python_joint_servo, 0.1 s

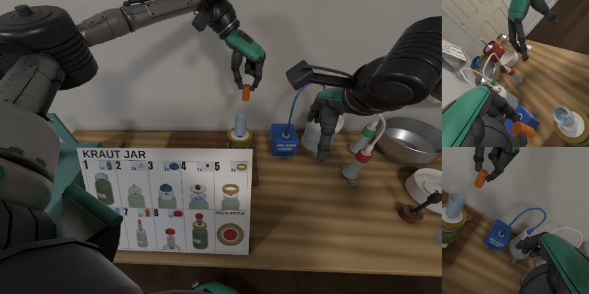R joints 85 30 -73 115 55 -87 61, 458 19 301, 1 0 -100, 95 32 1, 96, tips 15 -12 123, 21 106 124, 4 106 125, -13 107 121, -28 104 102. L joints 106 49 -98 70 129 -75 -62, 562 230 316, 0 1 -100, -19 98 1, 8, tips 15 -31 124, 15 -63 125, 7 -45 63, -10 -43 56, -22 -42 51. Torso joints 301. Base. Head 30 42. Camera 102 41 578, 59 37 -72, 50 -87 -3
right.servo_j([1.492, 0.517, -1.270, 2.000, 0.955, -1.526, 1.065])
right.gripper.move(0.096)
right.move_thumb(0.015, -0.012, 0.123)
right.move_index(0.021, 0.106, 0.124)
right.move_middle(0.004, 0.106, 0.125)
right.move_ring(-0.013, 0.107, 0.121)
right.move_little(-0.028, 0.104, 0.102)
left.servo_j([1.857, 0.854, -1.710, 1.220, 2.249, -1.311, -1.078])
left.gripper.move(0.008)
left.move_thumb(0.015, -0.031, 0.124)
left.move_index(0.015, -0.063, 0.125)
left.move_middle(0.007, -0.045, 0.063)
left.move_ring(-0.010, -0.043, 0.056)
left.move_little(-0.022, -0.042, 0.051)
torso.move(0.301)
base.move(0.000, 0.000, 0.000)
head.move(0.519, 0.741)

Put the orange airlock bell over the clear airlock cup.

right.servo_j([1.493, 0.517, -1.270, 1.999, 0.956, -1.526, 1.064])
right.move_thumb(0.015, -0.013, 0.123)
right.move_little(-0.027, 0.104, 0.103)
left.servo_j([1.902, 0.982, -1.708, 1.459, 2.222, -1.278, -0.963])
left.gripper.move(0.000)
left.move_thumb(0.016, -0.040, 0.122)
left.move_index(0.016, -0.055, 0.122)
left.move_little(-0.021, -0.041, 0.051)
